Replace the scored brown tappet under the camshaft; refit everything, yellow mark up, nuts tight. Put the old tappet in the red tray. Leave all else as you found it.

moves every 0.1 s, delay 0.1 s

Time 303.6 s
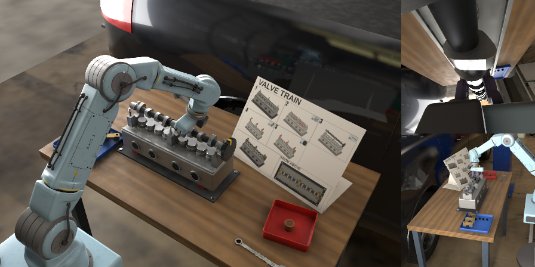C540 R488719516472594519442500419021e445632461

hold
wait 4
R500498499
R501502498499500501500
R501507498
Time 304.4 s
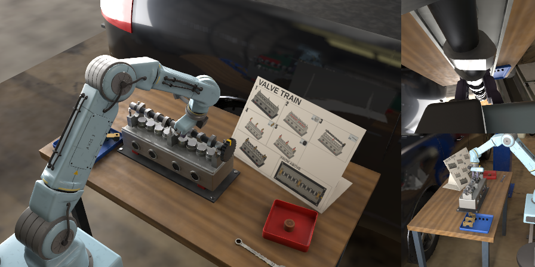C540 R488720516472594519442499419022e445632461

R500508499
R500507500
R501504500
R500500499
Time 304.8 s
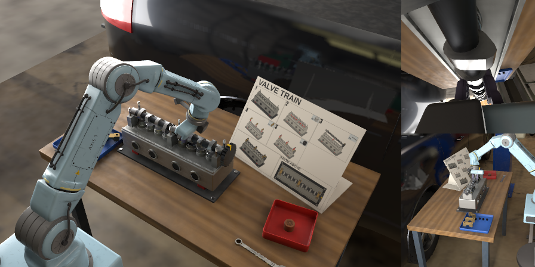C540 R488726516472594518442499418022e447635463

hold
hold
R499501500500500500510
R499501500500500500507
hold
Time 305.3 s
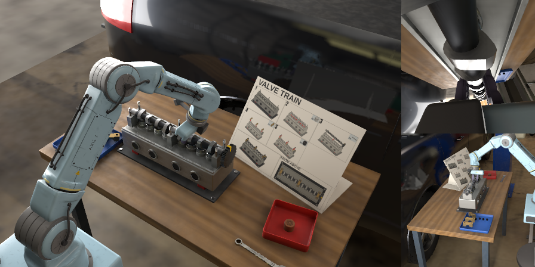C540 R488726516473594519442500418023e447635464

hold
R500502499498500497500
R501502498493500491500
R502501499490500486500
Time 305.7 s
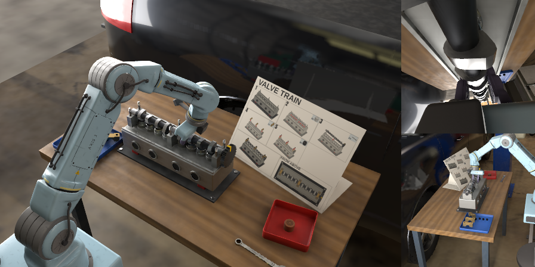C540 R489727515476596516442499418029e446635464

R503500501490500485500
R503494501492500488500
R502484500
R501477500
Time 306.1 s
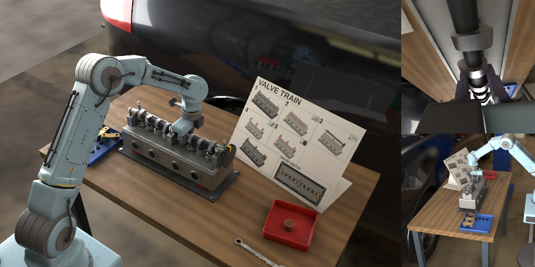C540 R490725516494600504442499418029e438634469

R500475500
R493473504499496500500
R482470509499488500500
R467475517500483499500
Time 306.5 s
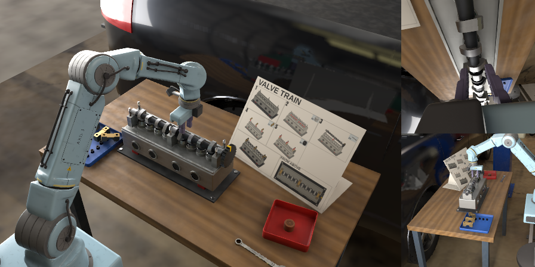C540 R488713517494600503446499416029e435631466

R454489523500482499500
R445499527500482499500
R444502528499482499500
R444501528500482499500
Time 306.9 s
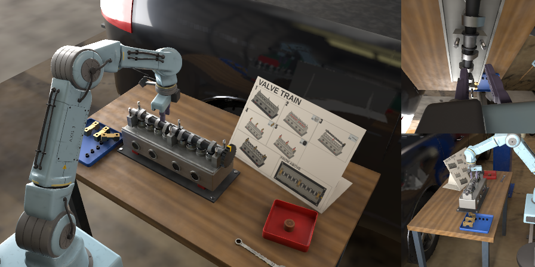C540 R467709527495600501471500404029e425627465

R444501528500482500500
R444501528500482500500
R445502527500483499500
R444502528500483499500
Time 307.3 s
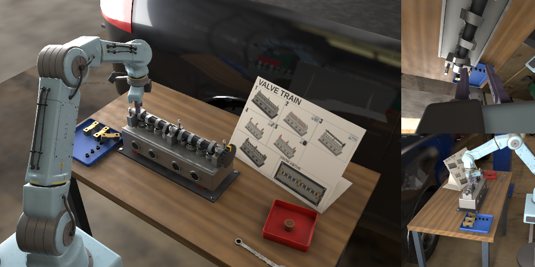C540 R443709539496600500498499400029e416628469

R444501527500482499500
R444502527500482500500
R445503527500482500500
R445507527501481499500
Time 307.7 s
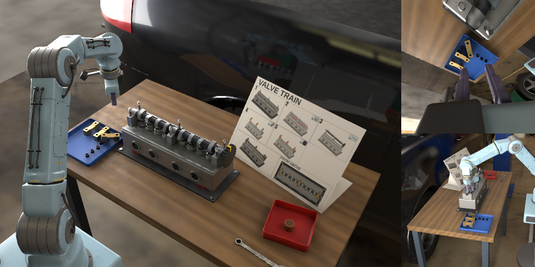C540 R416710553497600498528499404029e405634477

R446513525501479499500
R451524522501478499500
R458537520501477500500
R468548514501476500500
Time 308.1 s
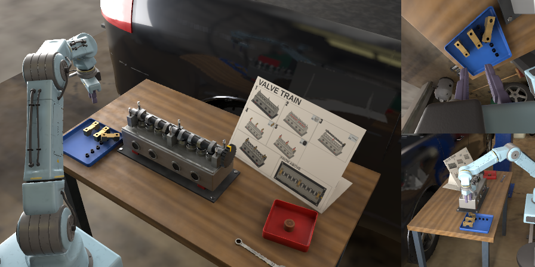C540 R396718562499600499554499416029e398641483

R480555508501478499500
R489556503501481499500
R496552501501484500500
R500541500500488500500
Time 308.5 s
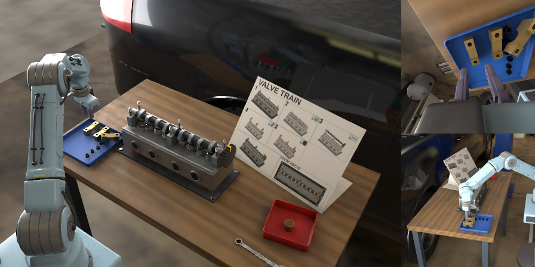C540 R388741565500600500577500437029e394652492

R501526499
R500512500
R501504500
hold
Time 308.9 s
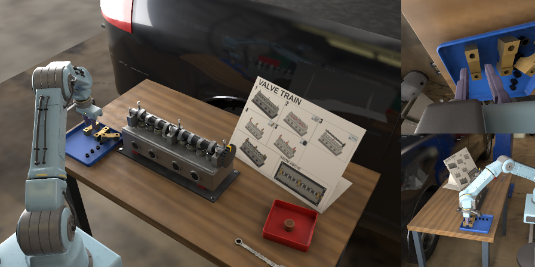C540 R388751565500600499582499443029e395658495

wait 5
R501500500
hold
hold
hold
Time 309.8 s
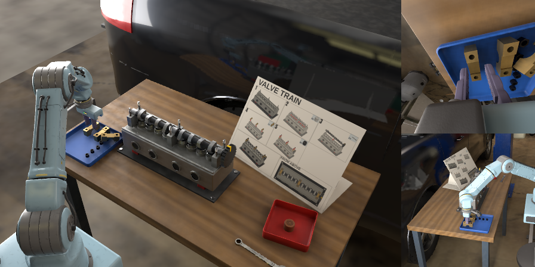C540 R389751565500600499582499442029e395658495

R500500500500500500497
hold
hold
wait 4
R499505501
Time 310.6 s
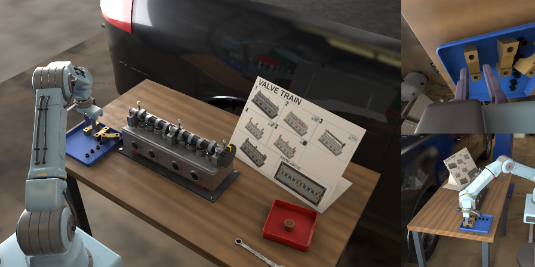C540 R389751565500600499582499442026e395658495

R499509501
R500508500
hold
R501500499
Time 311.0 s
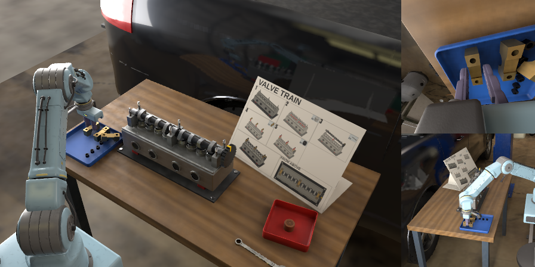C540 R388754565500600500582499443026e395660496

hold
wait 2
R500500500501500500474
hold
R500500500500500500500
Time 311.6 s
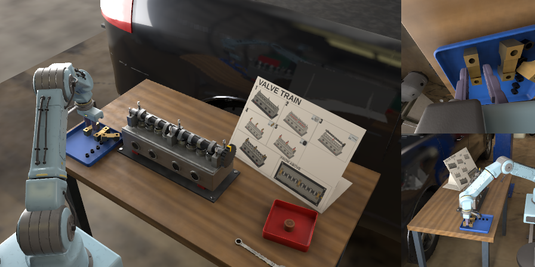C540 R389754565500600500582500442025e395659496

hold
hold
hold
R500495500
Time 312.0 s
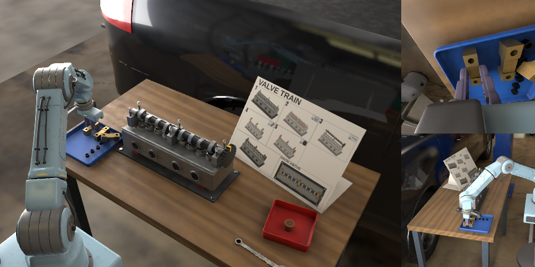C540 R389754565500600500582500442019e395659496

R500486500
R500471500
R500456500
R503446498
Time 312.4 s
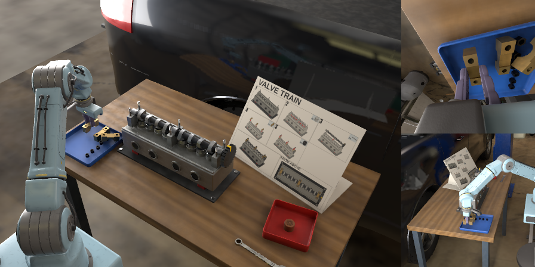C540 R389747565500600500582500442019e395656494

R508440495
R518442491
R529448486
R540458480
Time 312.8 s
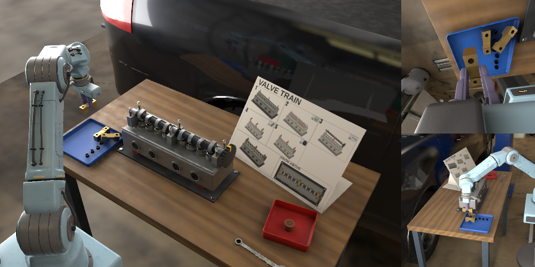C540 R392723563500600500582500442019e398644486

R548468476
R553479473
R555487473
R557490472
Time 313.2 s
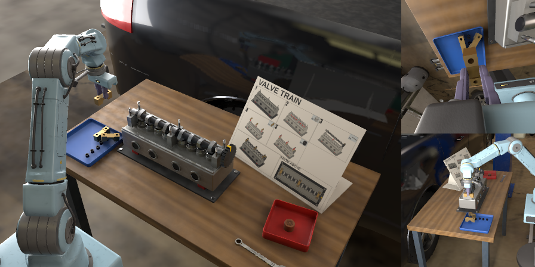C540 R415708551500600500582500443019e410630472

R558491472
R557492472
R557492472
R557492472
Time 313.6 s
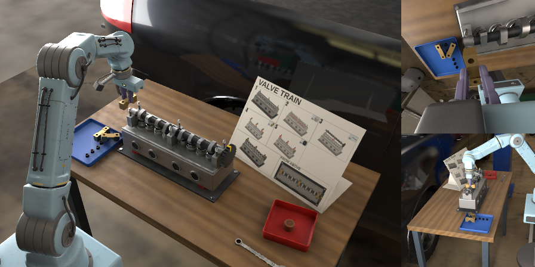C540 R440704539500600500582500443019e420625464

R557491472
R555493472
R556495472
R545505478
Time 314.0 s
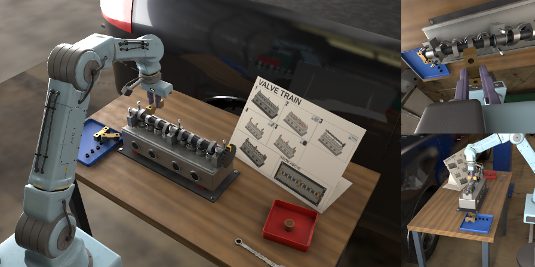C540 R465701527500600500582500443019e430623457

R526520487
R509523495
R503512499
hold
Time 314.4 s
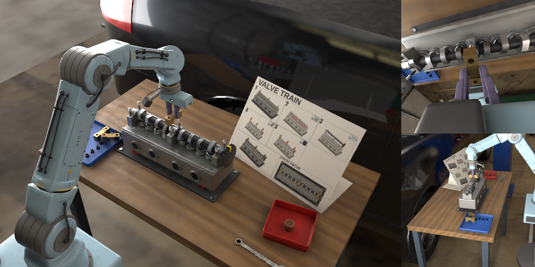C540 R475707522500600500582500443019e433625458

hold
hold
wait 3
R500505500
R500511500500501499500
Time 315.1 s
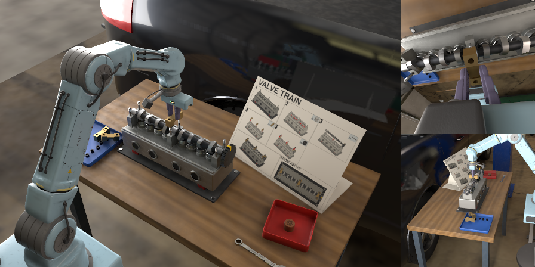C540 R475707522500600500582500443019e434625458

R500516501
R500518500
R500518500
R500516500
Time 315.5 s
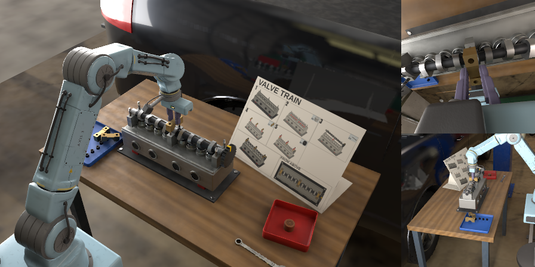C540 R475714522501600500581499442019e434626460

R500509500
hold
hold
R500501500500500500510
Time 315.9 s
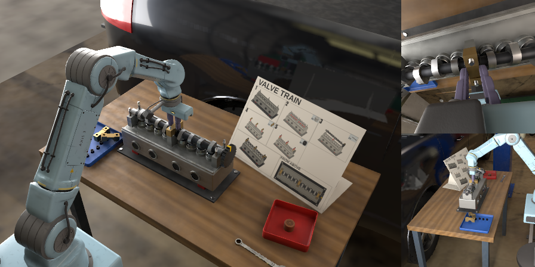C540 R475718522501600500581499442019e435628461

R500501500500500500506
hold
hold
R500495500
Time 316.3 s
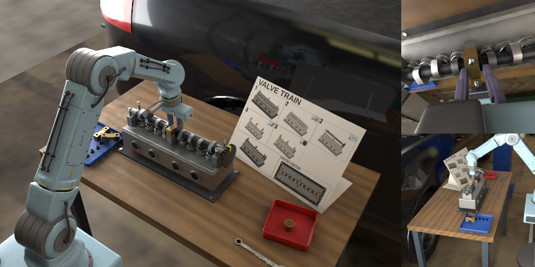C540 R475718522501600500581499442025e435628461

R499487501
R492478504500502500500
R481471509500507500500
R468476515500511500500
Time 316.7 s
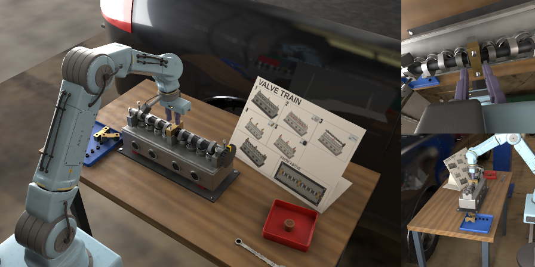C540 R473711523501600500580499440025e433626460

R454488521500512500500
R446499525500511500500
R444502525500511500500
R445503524500511500500
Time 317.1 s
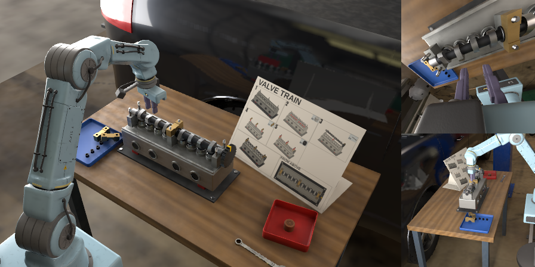C540 R449706534502600500566499425025e421625463

R445503524500511501500
R445507524500511501500
R446514524500513500500
R452525522500514500500
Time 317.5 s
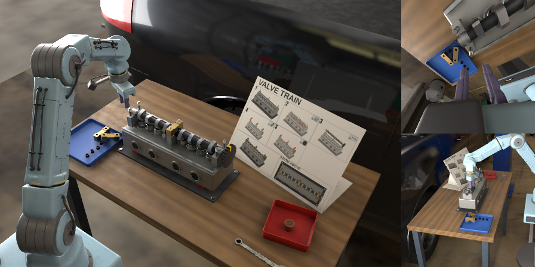C540 R426710544501600499552499414025e410628470

R460537519501514501500
R470548514501514501500
R481555509501514500500
R491556505500512500500
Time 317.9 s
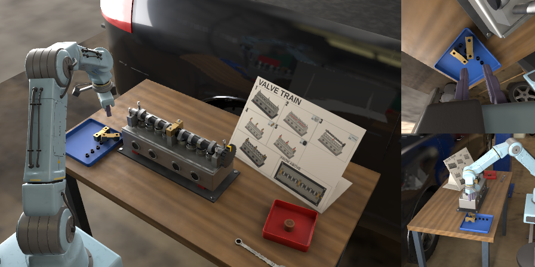C540 R412729551501600500532500405025e402637480

R498552502500510501500
R501541500501507501500
R501525499501503500500
R501512499
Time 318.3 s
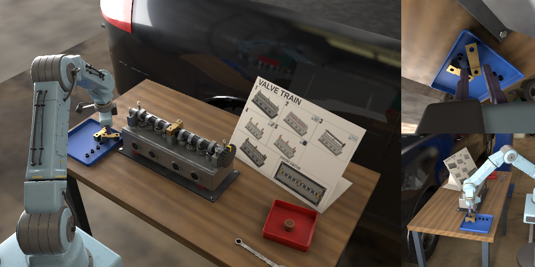C540 R411746551500600500522500402025e401645487

R500505500
R500501500
hold
hold
hold
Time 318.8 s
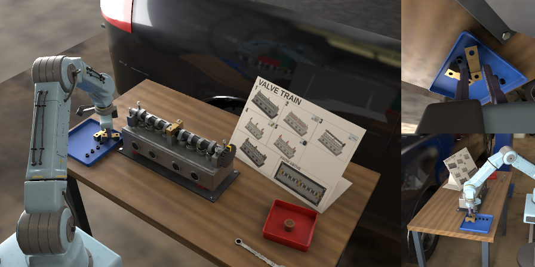C540 R411748551500600500522500403025e401646488

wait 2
R500507500
R499512500
R499510500
R500503499
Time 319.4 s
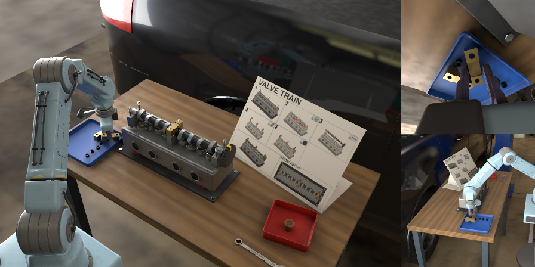C540 R411752551500600500522500403025e401648489

hold
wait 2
R500499500500500500475
hold
R500500500
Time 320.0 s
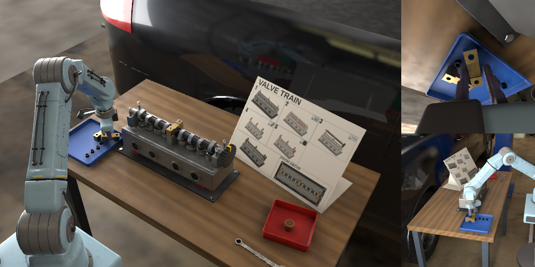C540 R411752551500600500522500403023e401648489

hold
hold
hold
R500494500
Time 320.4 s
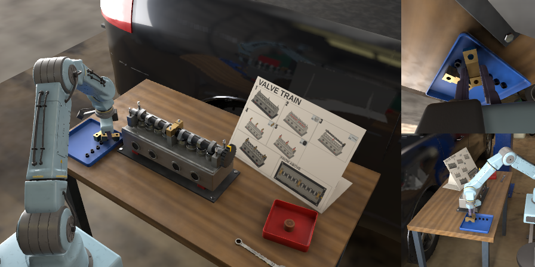C540 R411752551500600500522500403019e401648489

R500482500
R500467500500505500500
R501455501500514499500
R502445501500522498500
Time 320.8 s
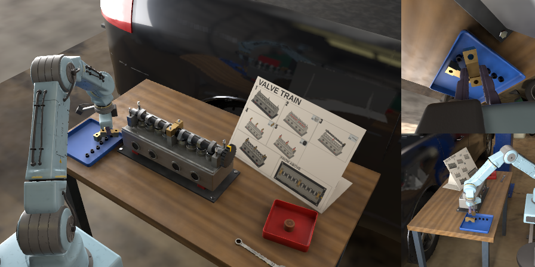C540 R411744551500600500519500402019e401644486

R503439500500525498500
R509438497500528497500
R518440493499531497500
R529448487499533497500
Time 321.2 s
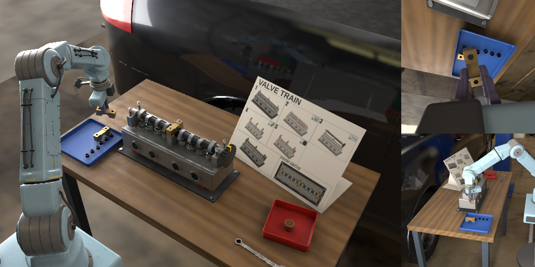C540 R413719550504600500483500402019e396635477

R541458480499534497500
R550470474498533498500
R555483471498531498500
R558493470498529498500
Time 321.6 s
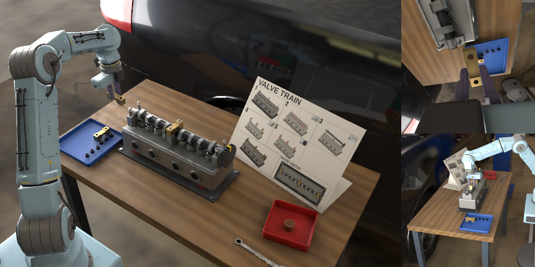C540 R433699541506600494433500426019e401628470

R558498469498527498500
R559500469498525499500
R558500469498525499500
R557499469498525499500
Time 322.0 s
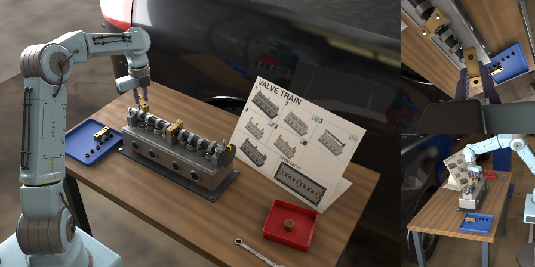C540 R455698529505599489411500454019e407627469

R557499468498526499500
R558500468498526499500
R557500468498525499500
R556500469498525500500
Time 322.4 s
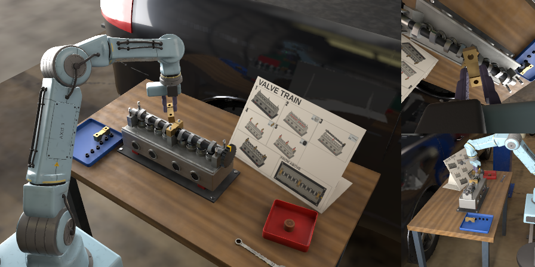C540 R480698514501599485400500492019e419630470

R557499467498526500500
R556501468498526500500
R555504468498527501500
R543512475498524501500
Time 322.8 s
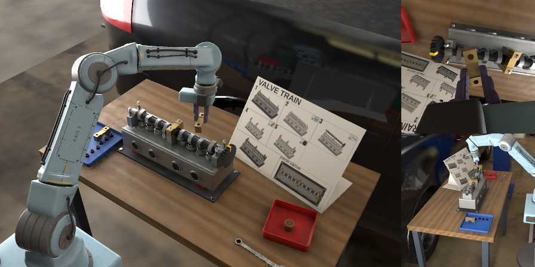C540 R508698499494598482407500536019e441639472

R524523485498519500500
R508523495499512500500
R501512499
hold
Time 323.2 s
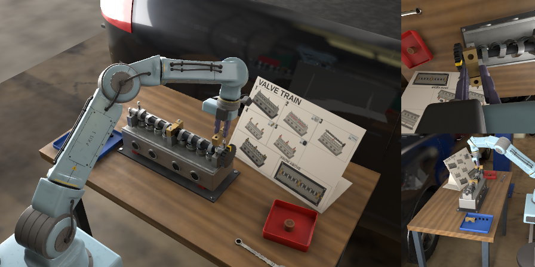C540 R517706493488598482418500558019e447645474

hold
hold
R500500500
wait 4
R501504500502501504500
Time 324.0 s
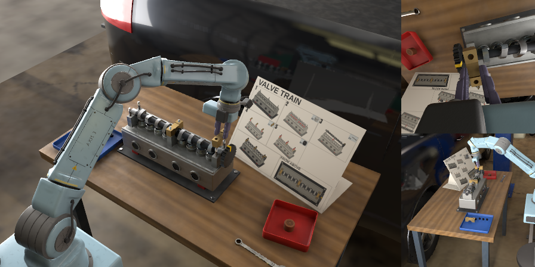C540 R517706493488598483418500557019e447645474

R501509500504502507500
R501510500503501505500
R499508501
R499509501
